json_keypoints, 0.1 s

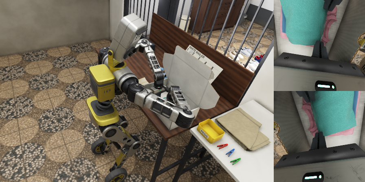R 338 -203 837, 3 16 -99, 100 3 4, 2. L 334 -97 836, 4 -16 -99, -100 -3 -4, 3. Base. Camera -396 -924 1824, 41 64 -64, 87 -48 8
{"right": {"points": [334.0, -222.1, 955.0, 326.8, -203.3, 836.2, 348.9, -202.6, 837.0]}, "left": {"points": [329.3, -78.1, 954.0, 322.7, -97.3, 835.1, 345.7, -96.6, 836.0]}, "base": [0.0, 0.0, 0.000]}

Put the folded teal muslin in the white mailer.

{"right": {"points": [334.1, -222.1, 955.5, 326.1, -203.6, 836.7, 347.8, -202.9, 837.4]}, "left": {"points": [329.5, -78.1, 954.1, 322.1, -97.0, 835.3, 344.3, -96.2, 835.9]}, "base": [-0.1, 0.0, 0.000]}
